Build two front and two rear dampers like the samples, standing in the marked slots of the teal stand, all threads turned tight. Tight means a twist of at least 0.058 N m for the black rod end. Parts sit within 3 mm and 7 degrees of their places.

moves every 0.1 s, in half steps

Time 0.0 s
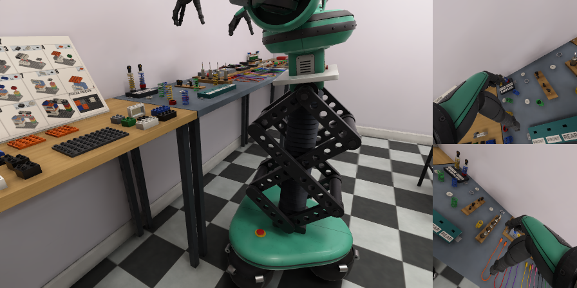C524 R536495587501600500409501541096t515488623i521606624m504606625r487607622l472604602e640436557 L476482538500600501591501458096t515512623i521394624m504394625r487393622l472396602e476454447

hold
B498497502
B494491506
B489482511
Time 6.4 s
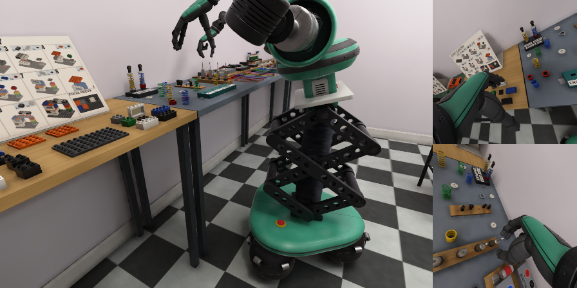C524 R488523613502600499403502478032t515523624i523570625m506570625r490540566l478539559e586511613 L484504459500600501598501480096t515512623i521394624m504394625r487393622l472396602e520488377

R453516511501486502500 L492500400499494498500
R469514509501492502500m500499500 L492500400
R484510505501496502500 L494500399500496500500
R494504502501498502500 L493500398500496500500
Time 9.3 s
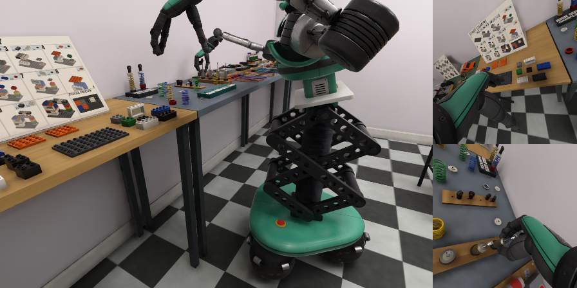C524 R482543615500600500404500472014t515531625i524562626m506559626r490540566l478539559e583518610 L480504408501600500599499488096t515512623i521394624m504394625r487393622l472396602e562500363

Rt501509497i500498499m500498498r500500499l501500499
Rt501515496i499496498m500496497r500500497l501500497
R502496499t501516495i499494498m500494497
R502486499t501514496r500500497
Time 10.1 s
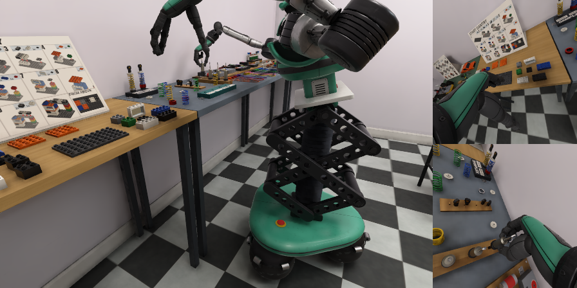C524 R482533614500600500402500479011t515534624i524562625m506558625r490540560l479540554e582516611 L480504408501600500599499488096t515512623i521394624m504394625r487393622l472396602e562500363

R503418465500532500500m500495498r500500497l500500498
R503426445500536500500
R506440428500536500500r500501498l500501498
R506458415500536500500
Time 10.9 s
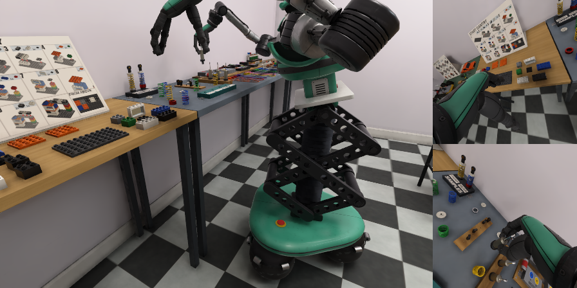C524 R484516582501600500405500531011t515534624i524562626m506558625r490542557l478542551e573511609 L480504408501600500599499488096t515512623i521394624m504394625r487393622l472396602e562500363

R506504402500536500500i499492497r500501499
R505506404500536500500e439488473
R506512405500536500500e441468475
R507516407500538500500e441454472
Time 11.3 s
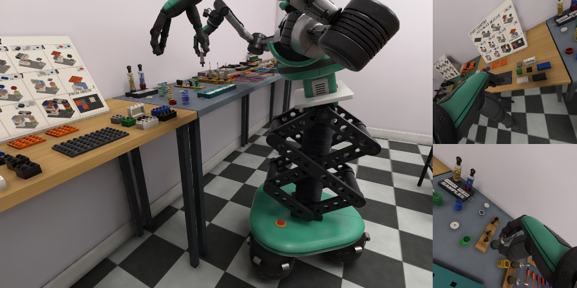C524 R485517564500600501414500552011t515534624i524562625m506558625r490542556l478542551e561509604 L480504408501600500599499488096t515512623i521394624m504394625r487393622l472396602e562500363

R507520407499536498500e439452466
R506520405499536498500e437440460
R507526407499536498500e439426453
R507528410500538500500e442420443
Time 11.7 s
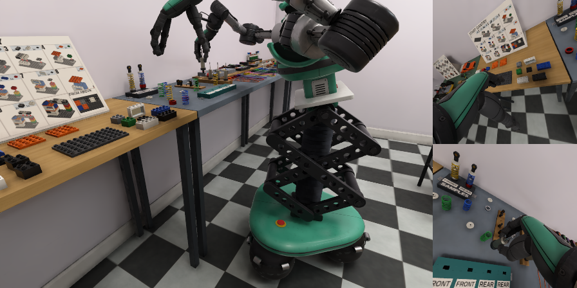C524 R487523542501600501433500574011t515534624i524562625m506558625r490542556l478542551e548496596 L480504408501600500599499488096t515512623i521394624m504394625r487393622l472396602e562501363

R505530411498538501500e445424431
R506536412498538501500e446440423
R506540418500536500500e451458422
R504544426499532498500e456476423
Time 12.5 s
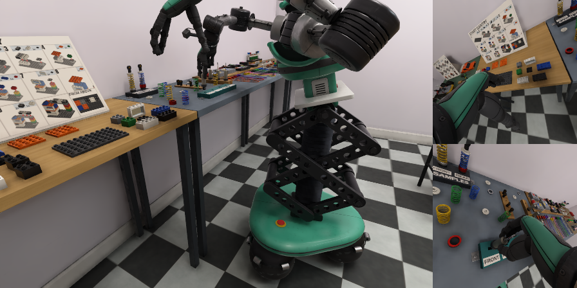C524 R488538518501600501468500595011t515534624i524562625m506558625r490542556l478542551e531480570 L480504408500600500599500488096t515512623i521394624m504394625r487393622l472396602e562500363

hold
hold
hold
R500498500
hold
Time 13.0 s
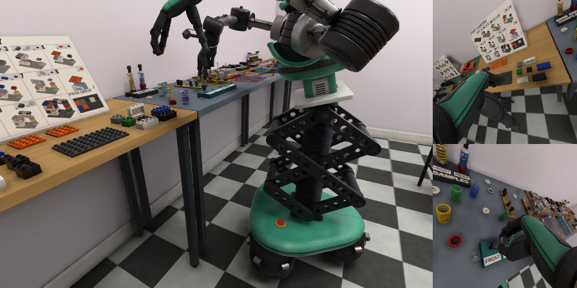C524 R488538517500600500468500595011t515534624i524562625m506558625r490542556l478542551e531479569 L480504408501600500599499488096t515512623i521394624m504394625r487393622l472396602e562500363

R503498498502500499500
R505498494e498494491
R506500491500500497500e500486490
R504502495502500496500e500482487
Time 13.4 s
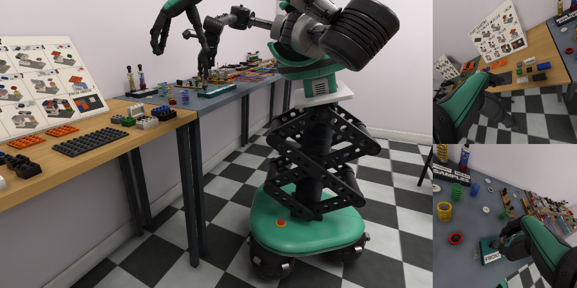C524 R489538516502600501468500595011t515534624i524562625m506558625r490542556l478542551e531478568 L480504408501600500599499488096t515512623i521394624m504394625r487393622l472396602e562500363

R500504497e499484486
R499504498502500499500t500512496i498491497m500496498r500501500e501486492
R500508500e502490496
R500508500e504484495
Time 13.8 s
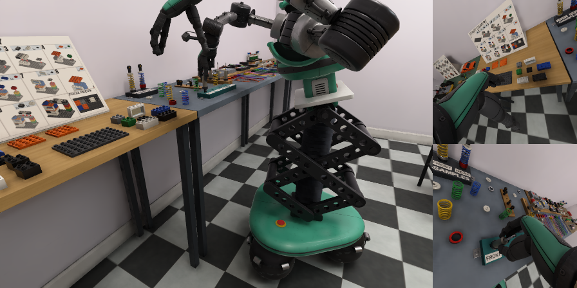C524 R489539516503600502468499595011t515534624i524562625m506558625r490543556l478542551e531475566 L479504408501600500599499488096t515512623i521394624m504394625r487393622l472396602e562500363

R501508502e502486493
R500510500e502490496
R500498500e498506501
Re498510504
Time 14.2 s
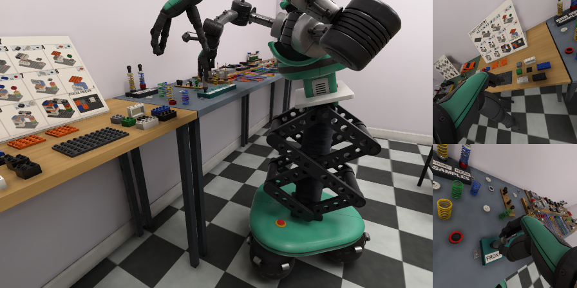C524 R489540516503600502468499595011t514534624i524561625m506558625r490543556l478542551e532473565 L480504408501600500599499488096t515512623i521394624m504394625r487393622l472396602e563500363

R500500500
hold
hold
hold
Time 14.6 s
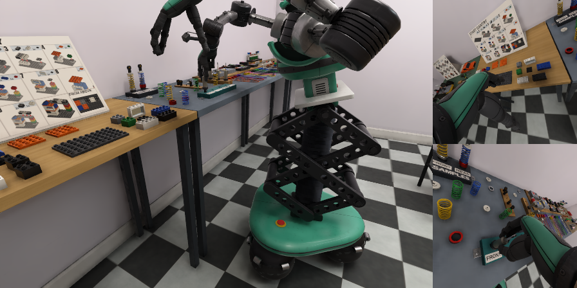C524 R489540516503600502468499595011t514534624i524561625m506558625r490543556l478542551e532474566 L480504408501600500599499488096t515512623i521394624m504394625r487393622l472396602e563500363

R500496500e502490496
R500494500e505482496
R501492502e506480491
Re506480495
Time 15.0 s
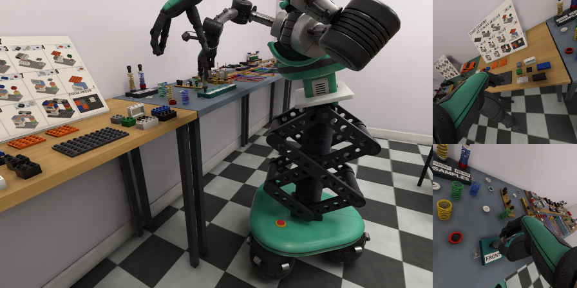C524 R489539516503600502468499595011t514534624i524561625m506558625r490543556l478542551e532471565 L480504408501600500599499488096t515512623i521394624m504394625r487393622l472396602e563500363

R502496499
hold
hold
hold
R498500501501500502500t502512497
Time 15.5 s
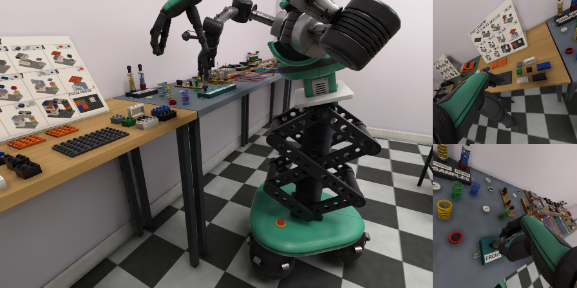C524 R489539516503600502468499595011t514534624i524561625m506558625r490543556l478542551e533470564 L480504408501600500599499488096t515512623i521394624m504394625r487393622l472396602e563500363

R498500501505500504500
R500502503505500504500
R501504502
R501508502
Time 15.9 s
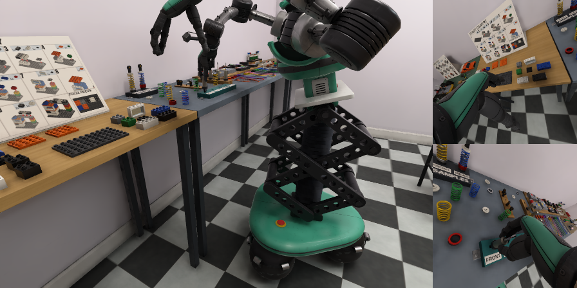C524 R489540516501600504468496595011t515533624i524561625m506558625r490543556l478542551e532470564 L480504408501600500599499488096t515512623i521394624m504394625r487393622l472396602e563500363

R500510500
R500510500
R500510500
R500510500
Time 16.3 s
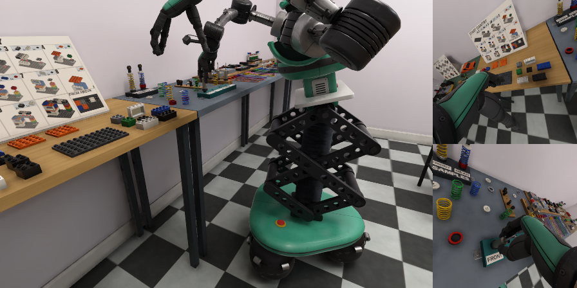C524 R489542516501600504468496595011t515533624i524561625m506558625r490543556l478542551e532471563 L480504408501600500599499488096t515512623i521394624m504394625r487393622l472396602e563500363

R500510500
R500508500
Rt502513496i498491497m501497499
hold
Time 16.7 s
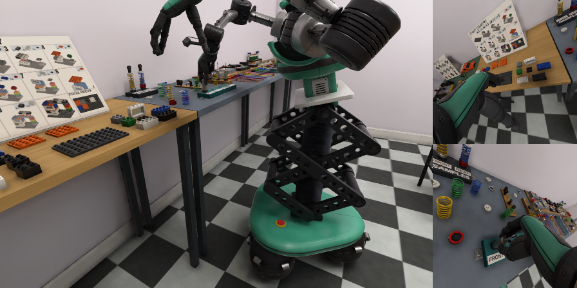C524 R489543516501600504468496595011t515533624i524562625m506558625r490543556l478542551e532472563 L480504408501600500599499488096t515512623i521394624m504394625r487393622l472396602e563500363

hold
R501500502t501507498i499495498m500498499
R500502500t499500500i501500500m499500500
Rt500499500i500501500m499501500
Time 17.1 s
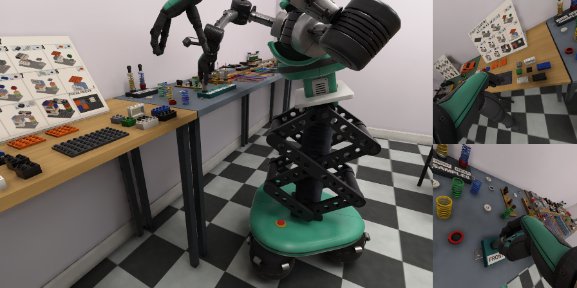C524 R489544516501600504468496595013t515532624i524562625m506558625r490543556l478542551e532472563 L480504408501600500599499488096t515512623i521394624m504394625r487393622l472396602e563500363

Rt500498500i500502500m500502500
Rt500498500i499502500m500503500
Rt500497500i500503500m500503500
Rt500493500i500507500m500509500r500498503l501498502
Ri500505500r500497504l500499503
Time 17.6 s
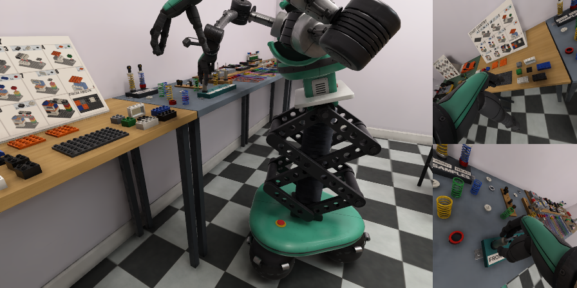C524 R489544516501600504468496595022t515528624i524567625m506563625r490543557l478541551e531472563 L480504408501600500599499488096t515512623i521394624m504394625r487393622l472396602e563500363

Rr500498507l501498506
Rm500503500l500499504
R501490502t500496500i500504500m500505500r500500504
R503474500t500495500r500500502l500500502
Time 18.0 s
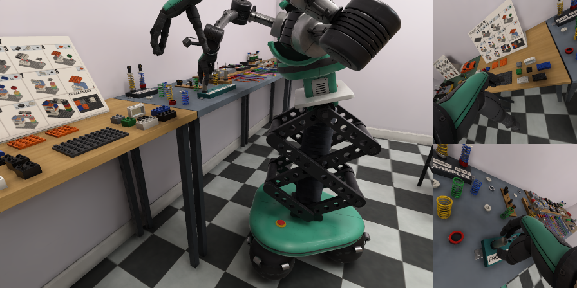C524 R489543516501600504468496595032t515524624i524570625m506571625r490540564l478540557e532472563 L480504408501600500599499488096t515512623i521394624m504394625r487393622l472396602e563500363

R500462500r500500502
R496458501r500500502e512472499
R481460504l500500501e515462494
R462464509498498501500e512468489
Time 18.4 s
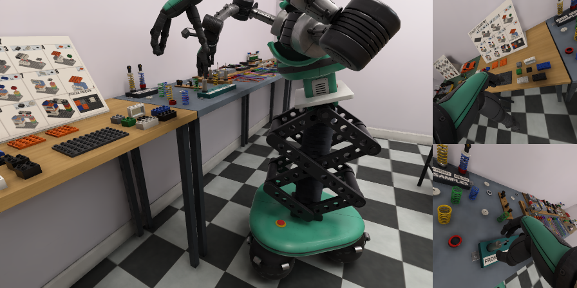C524 R487535517501600504468496595039t514520624i524574625m506574625r490540566l478540558e534466563 L480504408501600500599499488096t515512623i521394624m504394625r487393622l472396602e563500363

R439472519e504486492 L500498500
R416480531l501500501
R401490542
R400502553498498501500
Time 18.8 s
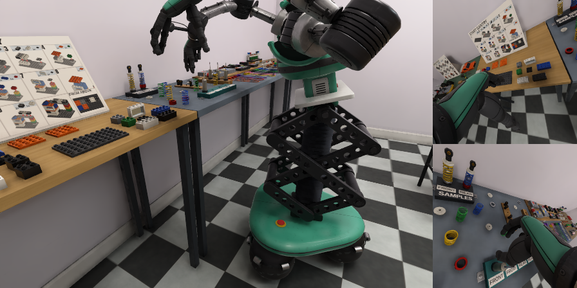C524 R471531523501600504467497594039t515519624i524574625m506574625r490540566l479539559e533466561 L480504408500600500599500488096t515512623i521394624m504394625r487393622l472396602e563500363

R406510561
R413514571498498501500
R423520581
R432524589498500501500
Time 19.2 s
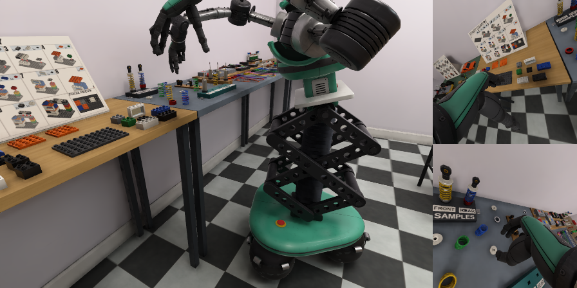C524 R453533537502600502466498594039t515519624i524574625m506574625r490540566l479539560e530473561 L480504408501600500599500488096t515512623i521394624m504394625r487393622l472396602e563500363

R442530592
R452536596498498501500
R462540592
R473542581e502524519
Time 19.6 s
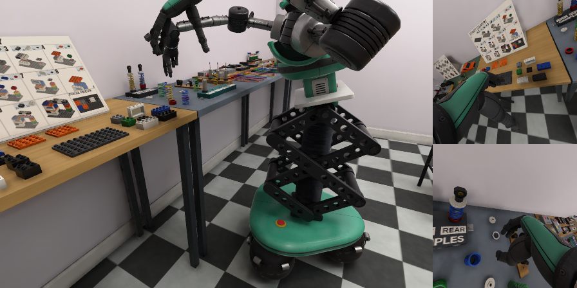C524 R442540556502600501465500594039t515519624i524574625m506574625r490540566l479539560e529481565 L480504408501600500599499488096t515512623i521394624m504394625r487393622l472396602e563500363

R483540558500500503500
R491534534
R496524515
hold
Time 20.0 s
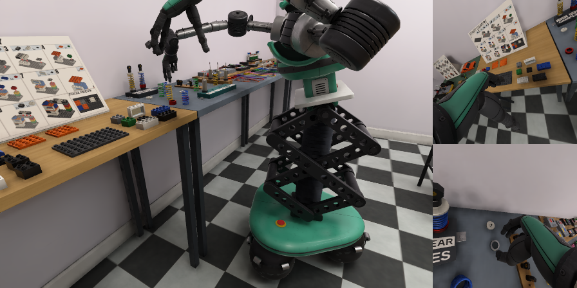C524 R440548565501600501465500594039t515519624i524574625m506574625r490540566l479539560e529484567 L480504408501600500599499488096t515512623i521394624m504394625r487393622l472396602e563500363

hold
hold
hold
hold
R500516500
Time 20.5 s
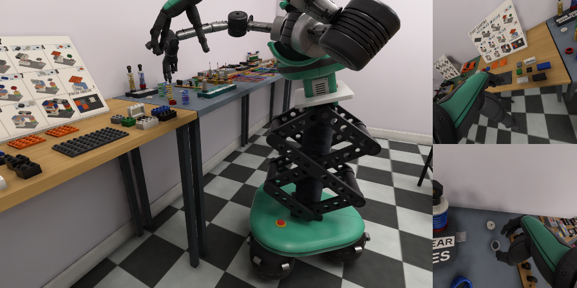C524 R440548565501600501465499594039t515519624i524574625m506574625r490540566l479539560e529485567 L480504408501600500599499488096t515512623i521394624m504394625r487393622l472396602e563500363

R500530500
R500538500
R500536500
R502526499
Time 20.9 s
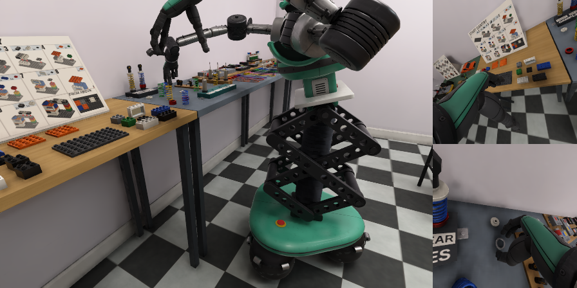C524 R440556565501600501465500594039t515519624i524574625m506574625r490540566l479539560e529488566 L480504408501600500599499488096t515512623i521394624m504394625r487393622l472396602e563500363

R500512500
R500504500
hold
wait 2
R500500500
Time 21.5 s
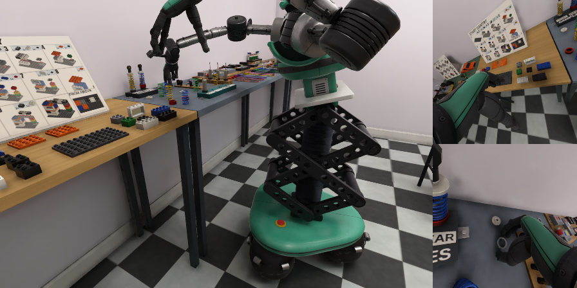C524 R440557565501600501465500594039t515519624i524574625m506574625r490540566l479539560e528489566 L480504408501600500599499488096t515512623i521394624m504394625r487393622l472396602e563500363

R500502500
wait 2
Rt501503500i500498500m500498500
R501502502t501505500i500496500m500495500
hold
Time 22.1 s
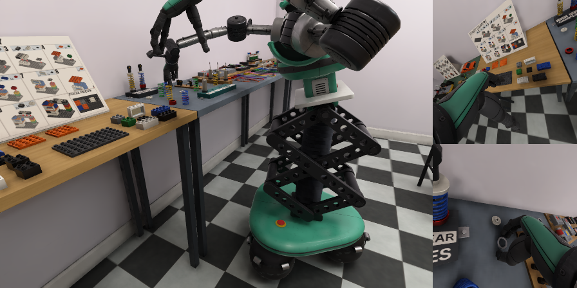C524 R440557565501600501465500594036t515520624i524572625m506572625r490540566l479539560e528490566 L480504408501600500599499488096t515512623i521394624m504394625r487393622l472396602e563500363

Rt500505500i500496500m500495500
R500502500t500505500i500496500m500496500
R500502500500500500500t500505500i500496500
Rt500502500i500501500m501500500
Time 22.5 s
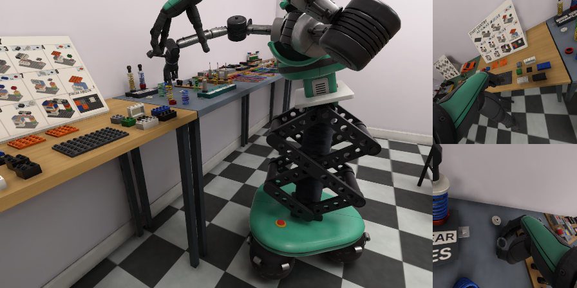C524 R440557564501600500465500594027t515524625i524567625m506566625r490540566l479539560e528490566 L480504408501600500599499488096t515512623i521394624m504394625r487393622l472396602e563500363

Rt500505499i500499500m500498500r500500498l500500499
Rr500500497l500500498
Rl500500497
Rr500500497
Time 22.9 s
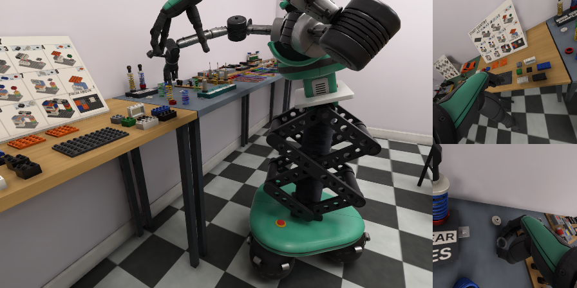C524 R440557565501600500465500594025t515526624i524567625m506565625r490540563l479540557e528490566 L480504408501600500599499488096t515512623i521394624m504394625r487393622l472396602e563500363

Rt500504499m500498499r500501498l500500498
R501500502
R502486499
R506468495i499498500
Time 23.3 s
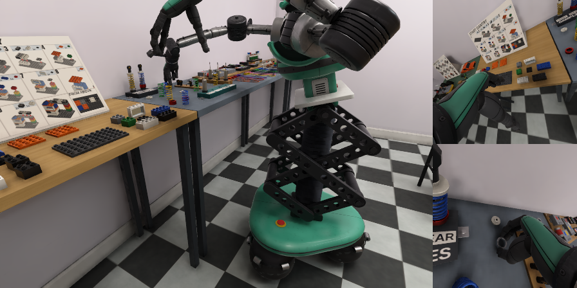C524 R440555564501600500465500594025t515526624i524567625m506565625r490541562l479540556e529489567 L479504408501600500599499488096t515512623i521394624m504394625r487393622l472396602e563500363

R520446480e511458512
R538434464
R554430449
R566434438
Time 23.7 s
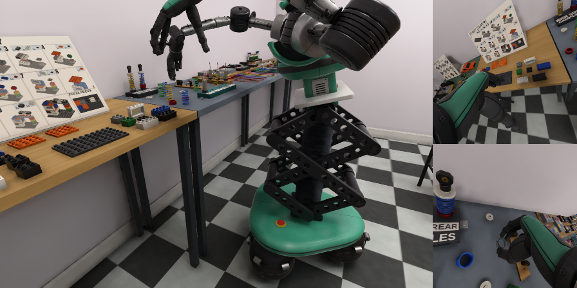C524 R449542556500600501465499594025t515526624i523566626m506565625r490541562l479540556e532479570 L480504408501600500599499488096t515512623i521394624m504394625r487393622l472396602e563500363

R572440430e522448513
R576444428e519452508
R576448425e520454500
R578452424
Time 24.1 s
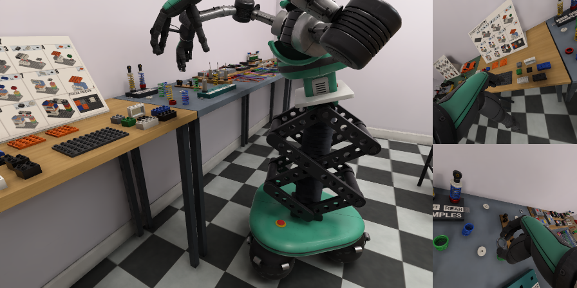C524 R464531541500600501465499594025t515526624i523566626m506565625r490541562l479540556e536469572 L480504408501600500599499488096t515512623i521394624m504394625r487393622l472396602e563499363

R579460422
R579460422
R579470422e508472484
R579478425
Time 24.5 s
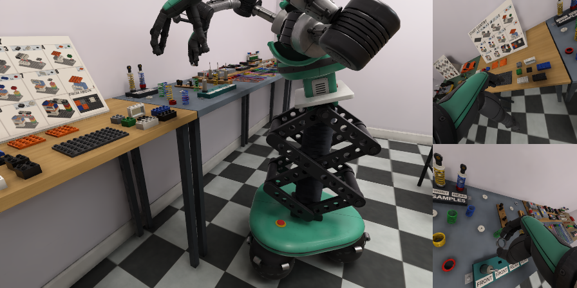C524 R480524525500600501465499594025t515526624i523566626m506565625r490541562l479540556e538463570 L480504408501600500599499488096t515512623i521394624m504394625r487393622l472396602e563500363

R564494439
R545506456
R523514475
R512516489
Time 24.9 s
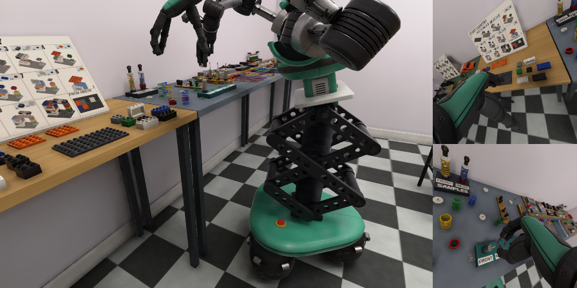C524 R488525517500600501465499594025t515526624i523566626m506565625r490541562l479540556e537462566 L480504408501600500599499488096t515512623i521394624m504394625r487393622l472396602e563500363

R505510496
R502504499
hold
hold
R499502498501500504500
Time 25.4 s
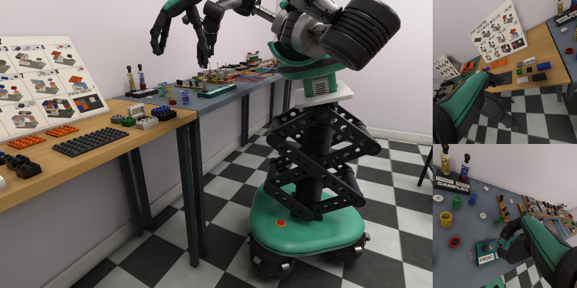C524 R489526517501600501465500594025t515526624i523566626m506565625r490541562l479540556e537462566 L480504408501600500599499488096t515512623i521394624m504394625r487393622l472396602e563500363

R499506498504500509500
R500520500
R500534500
R500544500e492512496
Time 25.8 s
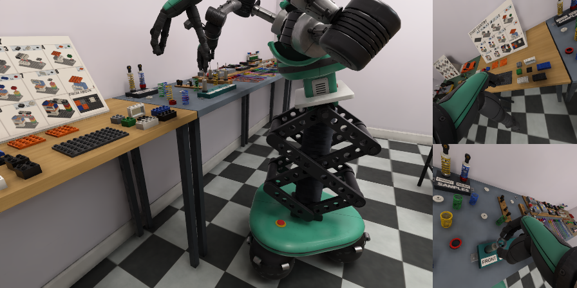C524 R488530517497600503466496594025t515526624i523566626m506565625r490541562l479540556e536464565 L480504408501600500599499488096t515512623i521394624m504394625r487393622l472396602e563500363

R500548500
R500540500
R502534499
R503532500
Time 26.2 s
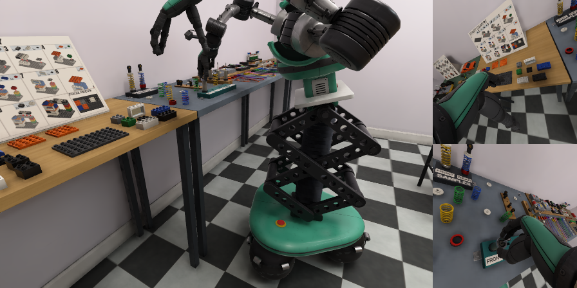C524 R489540517497600503466497594025t515526624i523566626m506565625r490541562l479540556e534467564 L480504408501600500599499488096t515512623i521394624m504394625r487393622l472396602e563500363

R500534500
R500536500
R500534500
R500526500
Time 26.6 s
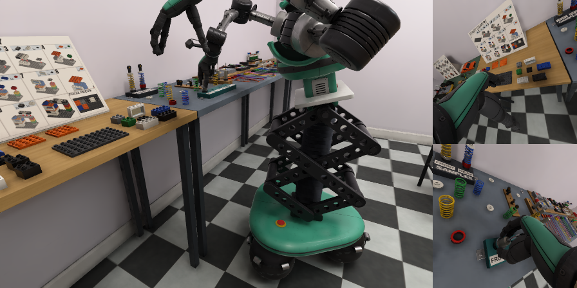C524 R488547517497600502465497594025t515526624i523566626m506565625r490541562l479540556e532470564 L480504408501600500599499488096t515512623i521394624m504394625r487393622l472396602e563500363

R500518500t499502500m500499500
R501508502t500501500i500499500
R501504502t500499500i500501500m500501500
Ri500502500
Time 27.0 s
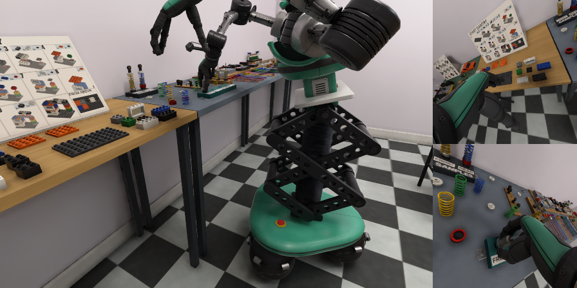C524 R489549517497600502465497594026t515525624i523566626m506566625r490541562l479540556e532472564 L480504408501600500599499488096t515512623i521394624m504394625r487393622l472396602e563500363

Rt500498500i500503500m500502500
Rt500498500i500503500m500503500
Rt500494500i500506500m500507500r500500501l500500501
Rt500496500r500500502l500500502
